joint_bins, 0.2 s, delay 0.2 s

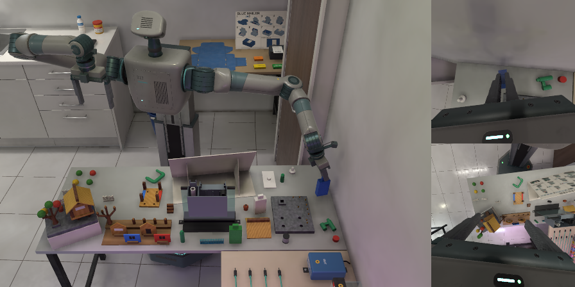R joints 129 34 -88 114 -51 97 -96, 425 -120 585, 0 0 -100, 0 100 0, 128. L joints 111 117 -122 93 -123 82 102, 173 865 149, -18 33 -93, 88 47 0, 12. Torso joints 809. Base. Camera 1633 743 1491, -74 -22 -63, -26 96 -2

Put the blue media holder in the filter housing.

128 128 128 128 128 128 128 255 126 125 140 148 131 137 117 1 128 128 128 128
